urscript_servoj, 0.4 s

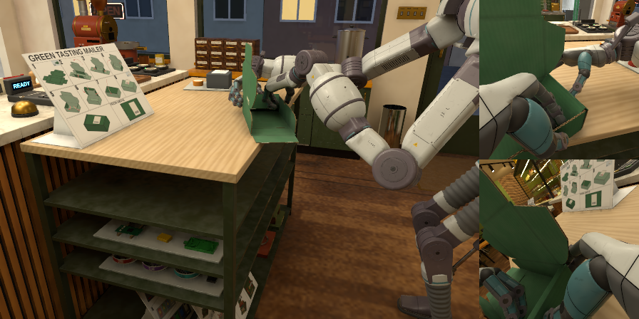R joints 78 23 -36 56 106 -82 -7, 825 -76 914, -59 65 -48, 75 66 -4, 82, tips 20 11 154, 29 112 155, 6 113 155. L joints 52 13 -28 115 24 -82 53, 707 -53 913, 2 -54 -84, -100 -4 1, 15, tips 21 -40 153, 30 -73 153, 6 -77 154. Torso joints 446. Base. Camera 469 1294 1240, 26 -88 -39, -96 -29 1
servoj([1.3656, 0.4036, -0.6213, 0.9794, 1.8466, -1.4237, -0.1196]) # right
rq_move(80) # right
set_thumb([0.020, 0.011, 0.154]) # right
set_index([0.029, 0.112, 0.155]) # right
set_middle([0.006, 0.113, 0.155]) # right
servoj([0.9070, 0.2312, -0.4900, 2.0069, 0.4147, -1.4255, 0.9291]) # left
rq_move(224) # left
set_thumb([0.021, -0.040, 0.153]) # left
set_index([0.030, -0.073, 0.153]) # left
set_middle([0.006, -0.077, 0.154]) # left
set_torso([0.446])
set_base([0.000, 0.000, 0.0000])

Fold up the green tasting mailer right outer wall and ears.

servoj([1.3634, 0.4042, -0.6209, 0.9836, 1.8467, -1.4218, -0.1176]) # right
rq_move(73) # right
set_thumb([0.022, 0.006, 0.153]) # right
set_index([0.030, 0.112, 0.155]) # right
set_middle([0.006, 0.112, 0.154]) # right
servoj([0.9095, 0.2303, -0.4897, 2.0028, 0.4154, -1.4244, 0.9280]) # left
rq_move(255) # left
set_thumb([0.023, -0.053, 0.149]) # left
set_index([0.030, -0.065, 0.150]) # left
set_middle([0.006, -0.072, 0.152]) # left
set_base([0.000, 0.000, -0.0001])
